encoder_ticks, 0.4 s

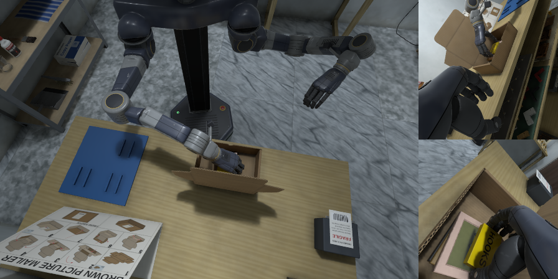R joints 8 91 -92 63 -79 52 156, 563 98 851, 9 -2 -100, 26 97 0, 73, tips 16 1 124, 21 90 125, 4 89 125, -13 89 122, -28 87 110. L joints 94 71 -48 81 114 -105 -70, 358 463 961, 28 -14 -95, -45 86 -25, 36, tips 15 -21 124, 21 -72 126, 4 -72 125, -13 -73 121, -27 -75 109. Torso joints 442. Base. Camera 782 19 1668, -39 2 -92, 10 99 -2
2136,3082,1001,2770,1151,2643,3818,73,16,1,124,21,90,125,4,89,125,-13,89,122,-28,87,110,3117,2855,1505,2968,3341,849,1251,36,15,-21,124,21,-72,126,4,-72,125,-13,-73,121,-27,-75,109,442,0,0,2048

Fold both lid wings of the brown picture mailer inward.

2136,3082,1001,2770,1151,2643,3819,90,16,-6,124,21,99,125,4,99,125,-13,99,122,-28,99,105,3117,2855,1505,2968,3341,849,1251,36,15,-21,124,21,-73,126,4,-72,125,-13,-73,121,-27,-75,109,442,0,0,2048
